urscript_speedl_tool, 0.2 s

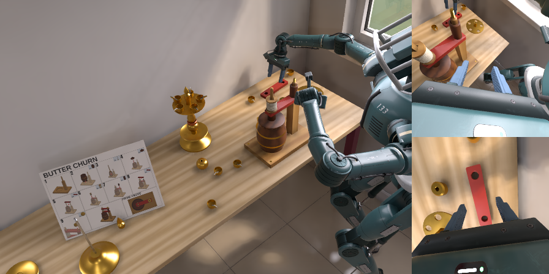R 222 1283 1727, -20 97 -17, -65 0 76, 68. L 299 1031 1203, 24 70 68, 94 2 -35, 52. Base. Camera 2141, -8 70 71, 99 11 0

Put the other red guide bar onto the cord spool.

speedl(in_tool([-0.010, -0.011, 0.099, -0.03, -0.04, -0.01]), a=5) # right
rq_move(97) # right
speedl(in_tool([0.000, 0.000, 0.000, 0.00, 0.00, 0.00]), a=5) # left
rq_move(134) # left
set_base([0.000, 0.000, 0.00])
